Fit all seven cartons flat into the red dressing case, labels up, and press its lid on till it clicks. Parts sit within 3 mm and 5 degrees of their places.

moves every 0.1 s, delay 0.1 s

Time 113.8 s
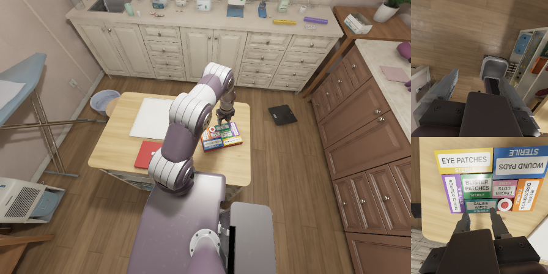C561 R521701385501600500409501458047e503583351 L378662175500600500513500599094e416547182 E417562

R442499500500487501500
R442499497500487501500
R442499493500487501500
R442500489500487501500
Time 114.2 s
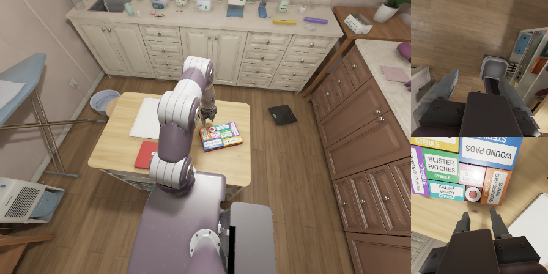C561 R500700385501600500417501444047e492581353 L378662175500600500513500599094e416547182 E417562

R443500485500486501500
R444500482500486501500
R446500478500486501500
R447500474500486501500
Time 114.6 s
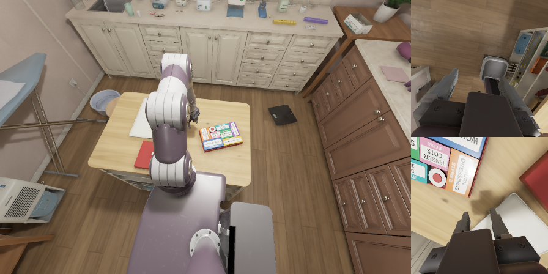C561 R476700379501600500430501429047e476578352 L378662175501600500513500599094e416547182 E417562

R449500470500485501500
R451499467500484501500
R455499463499485501500
R457500460499484501500
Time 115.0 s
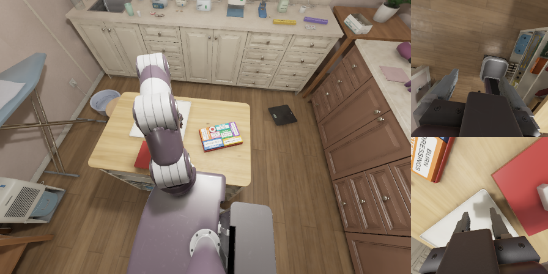C561 R453700366501600501449501414047e457575346 L378662175501600500513500599094e416547182 E417562

R460500457500484501500
R464500454500484500500e467498472 Le499500500
R470499454500484500500e475499466 Le498500500
R476499458500485501500e482500465 Le498500500
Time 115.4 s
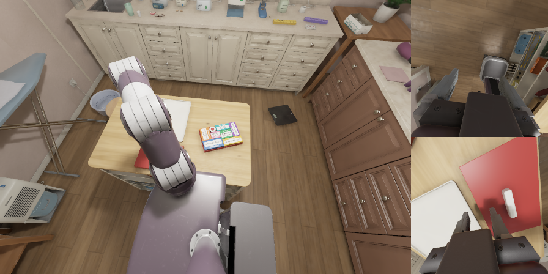C561 R439701351500600501468501405047e446574339 L378662175501600500513500599094e416547182 E417562

R485500466499489501500e489501473 Le498500500
R491500476499493500500e492501482
R496500488499496500500e496501491
Re499501497
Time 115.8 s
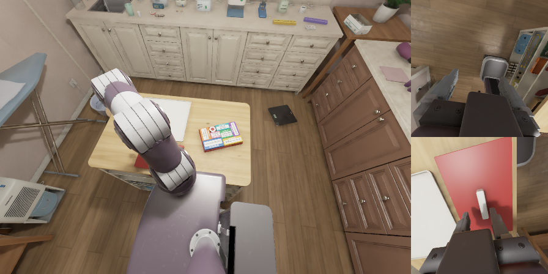C561 R431700337500600501485501401047e440574327 L378661175501600500513500599094e416546183 E417562

hold
hold
hold
hold
